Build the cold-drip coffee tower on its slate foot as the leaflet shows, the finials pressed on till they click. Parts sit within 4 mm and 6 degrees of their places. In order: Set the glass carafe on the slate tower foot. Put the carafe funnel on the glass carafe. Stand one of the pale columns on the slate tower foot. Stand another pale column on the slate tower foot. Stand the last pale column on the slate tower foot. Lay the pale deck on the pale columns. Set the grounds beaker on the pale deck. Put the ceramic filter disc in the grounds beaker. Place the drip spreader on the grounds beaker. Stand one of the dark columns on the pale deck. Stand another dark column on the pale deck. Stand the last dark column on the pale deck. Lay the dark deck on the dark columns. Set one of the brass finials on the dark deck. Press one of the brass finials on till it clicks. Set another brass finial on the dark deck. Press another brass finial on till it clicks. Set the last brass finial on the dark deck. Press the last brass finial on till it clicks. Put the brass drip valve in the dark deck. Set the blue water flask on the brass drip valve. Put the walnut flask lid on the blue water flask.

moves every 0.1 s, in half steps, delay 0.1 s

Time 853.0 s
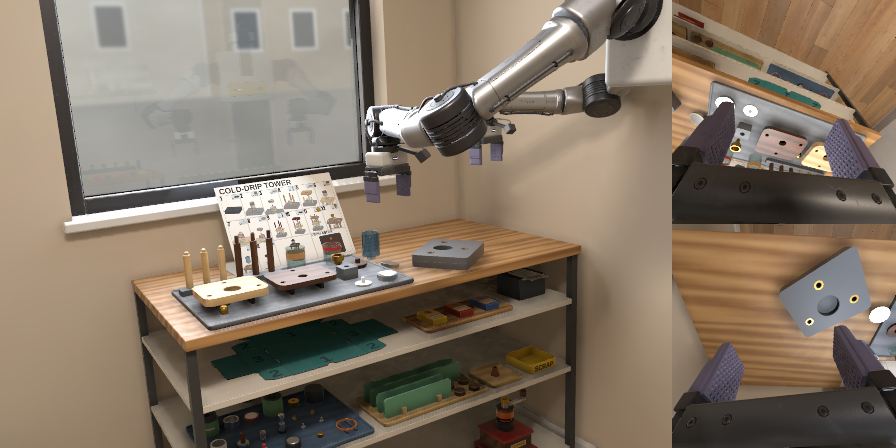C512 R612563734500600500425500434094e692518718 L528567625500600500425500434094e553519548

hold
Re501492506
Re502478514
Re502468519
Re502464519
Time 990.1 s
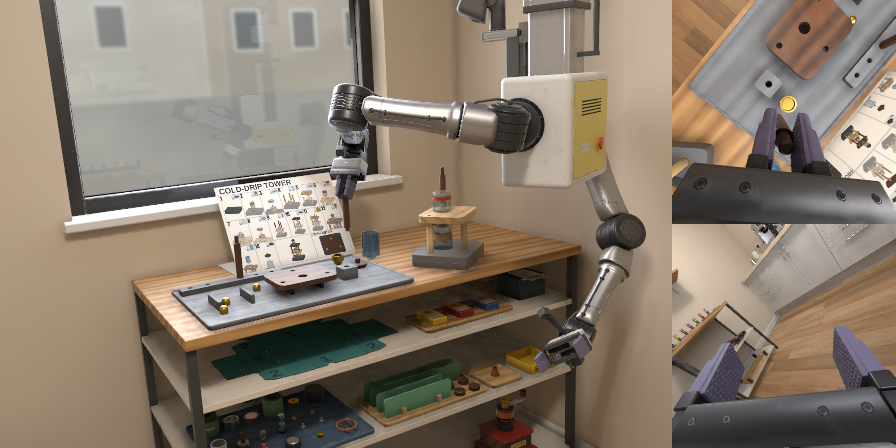C512 R623667604443495418429552546094e693613682 L504578710476587456412500548018e509513652

L610474511499466498500e511490530
L610474513499464498500e518474536
L611474515499464498500e525460542
L611472515500464500500e526462539
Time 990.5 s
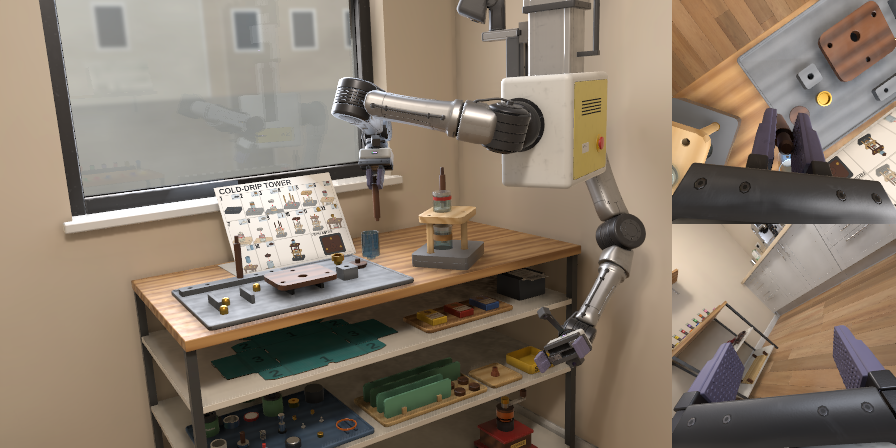C512 R623667604443495418429552546094e693613682 L530571713490587451402500521018e513506661

L610474513500464500500e522476536
L610476513501464497500e522482536
L607480515501466497500
L595488513499470498500
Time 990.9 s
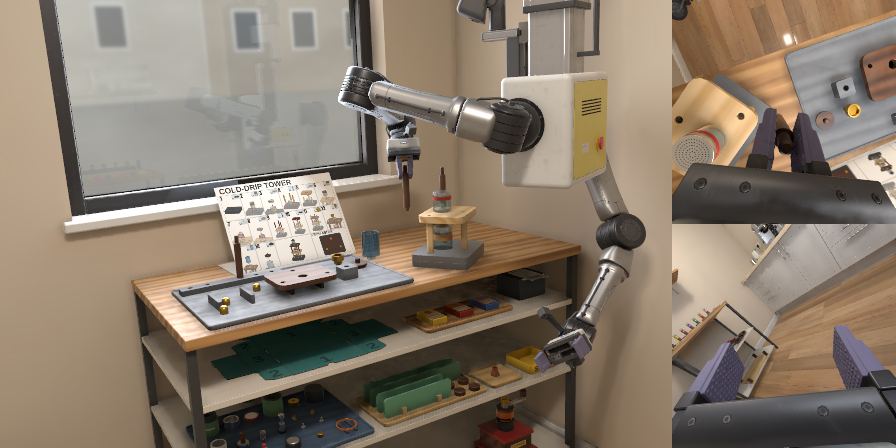C512 R623667604443495418429552546094e693613682 L551567715501587450400500498018e517502666

L579498512499474498500
L549510507499482498500
L526516504
L510510502502496499500
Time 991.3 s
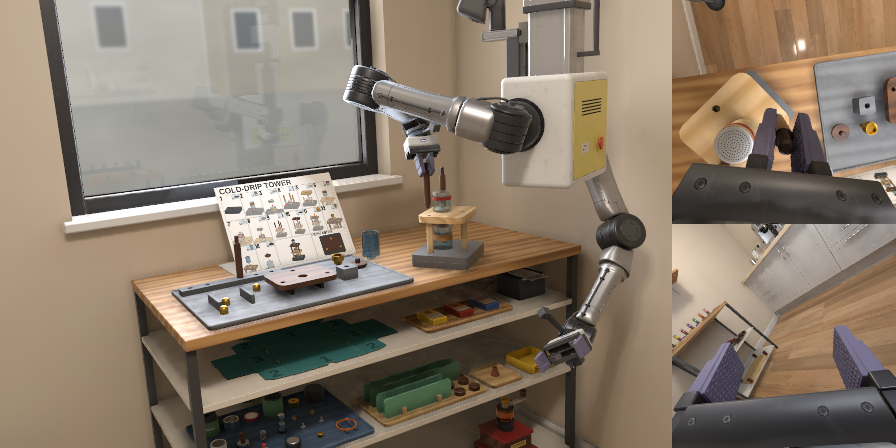C512 R623667604443495418429552546094e693613682 L565567717509586451402500482018e520502673

L503504501
L500500500500500500500
hold
L500502500
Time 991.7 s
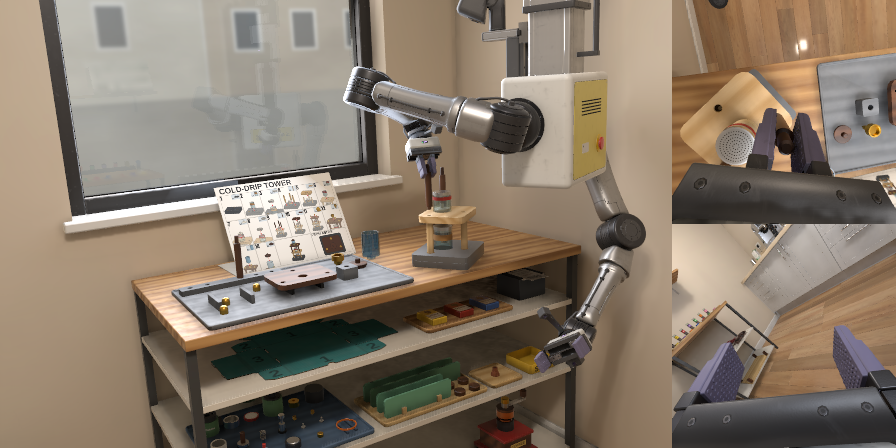C512 R623667604443495418429552546094e693613682 L565568717510587451402501482018e520503673

L500510500
L500518500498500501500
L500524500
L500526500
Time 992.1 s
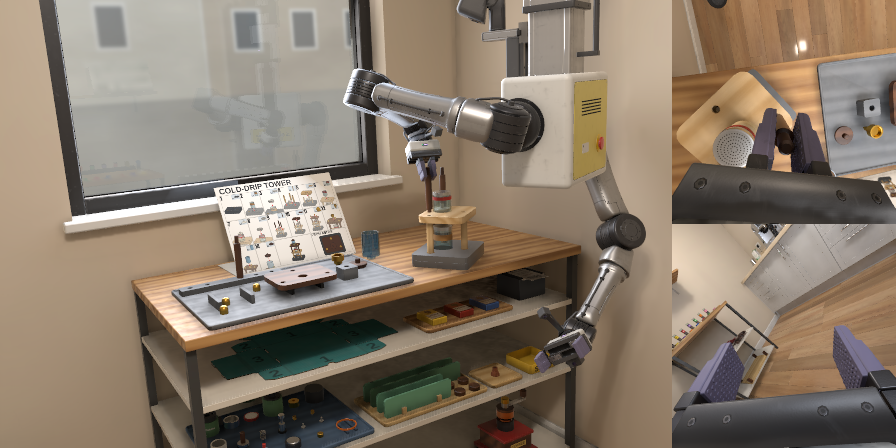C512 R623667604443495418429552546094e693613682 L565571717509586450402500482018e520504674

L500522500501500502500
L500518500
hold
hold
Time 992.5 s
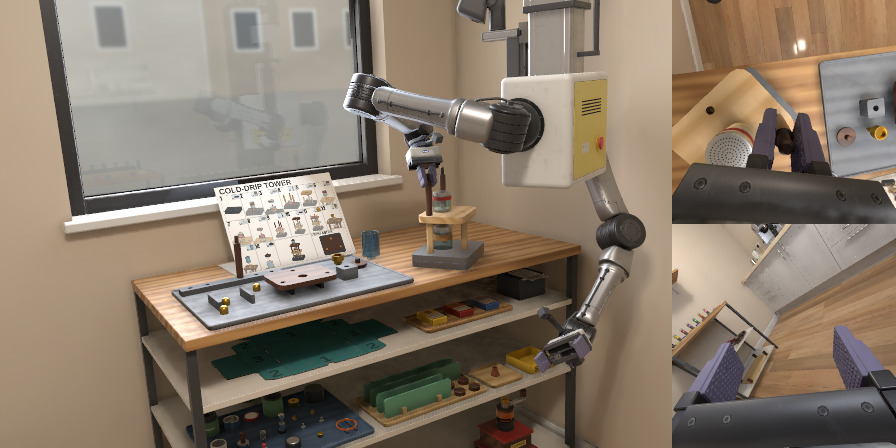C512 R623667604443495418429552546094e693613682 L565575717509586450402499482018e520507675

hold
L500502500500500500513
hold
hold
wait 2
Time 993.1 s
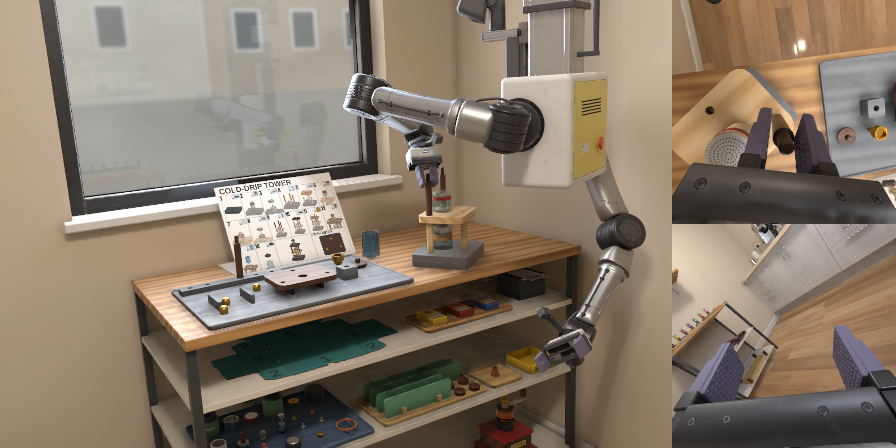C512 R623667604443495418429552546094e693613682 L565575717509586450402499482031e520507675

hold
hold
hold
L500490500
L500476500
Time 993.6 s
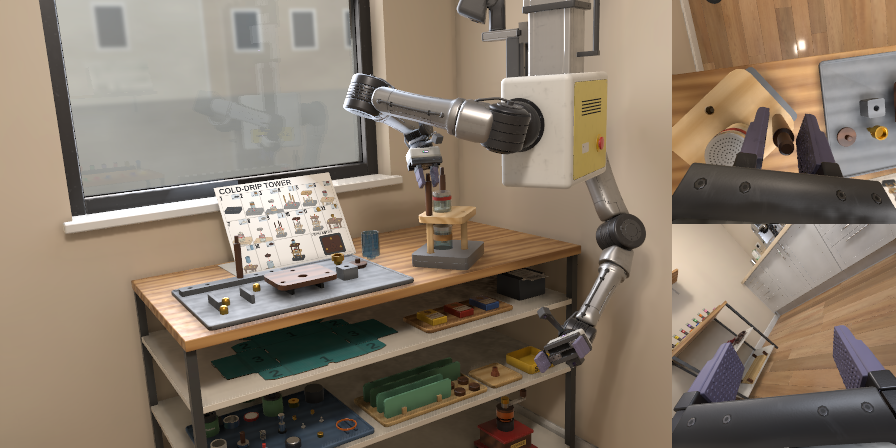C512 R623667604443495418429552546094e693613682 L565575717509586450402499482031e520507675

L500456500e505470491
L497442499500500500506e505460487
L488440497503498501500
L474450496504496500500
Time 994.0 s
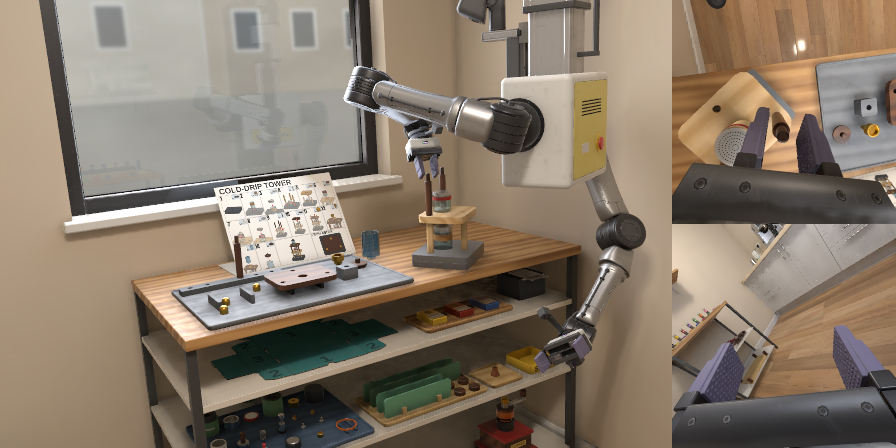C512 R623667604443495418429552546094e693613682 L565566717509586451402499482031e521501673

L446470491512490502500
L421490488517486504500
L404510485519484505500
L395520484522482506500e470510419
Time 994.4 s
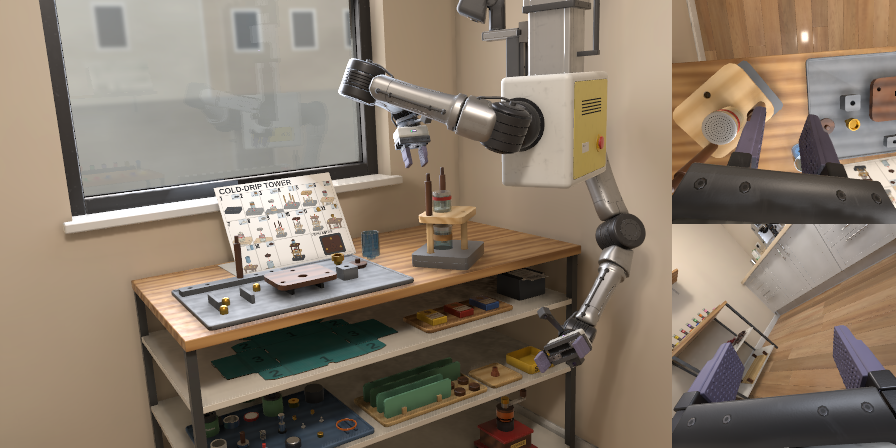C512 R623667604443495418429552546094e693613682 L554559715511590459403500475037e516498662

L393528485523480508500
L395530484522482510500
L395532484522482510500
L395532484522482510500
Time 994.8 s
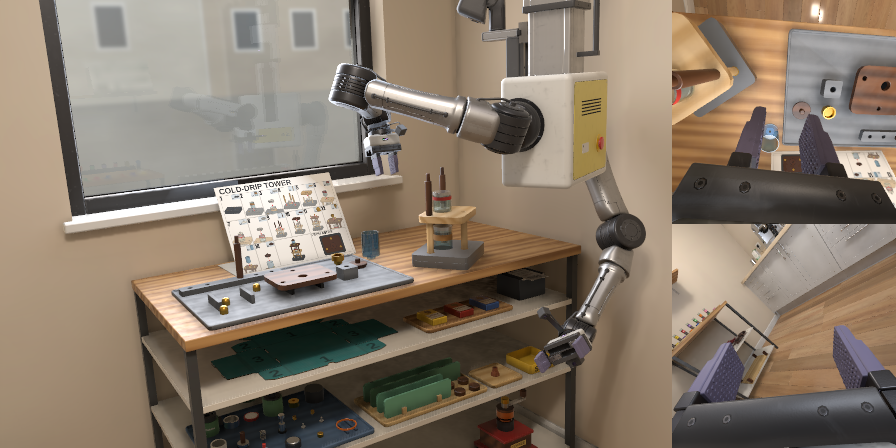C512 R623667604443495418429552546094e693613682 L532565712510596475408500462037e510502645

L395532484520482511500
L395532484520482511500e491520449
L395532484520482511500
L393530485519482514500
